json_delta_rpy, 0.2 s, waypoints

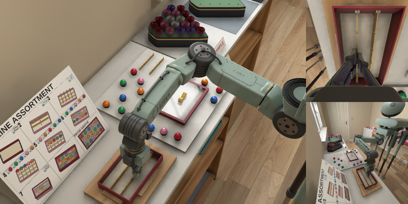R 620 339 55, 0 0 -100, 100 -3 0, 1. Base. Camera 221 900 1183, 34 -57 -75, -86 -51 0

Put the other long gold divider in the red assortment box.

{"arm": {"grip": 0.13}, "base": {"forward": -0.1, "left": -0.1, "turn_left": 0.0}}
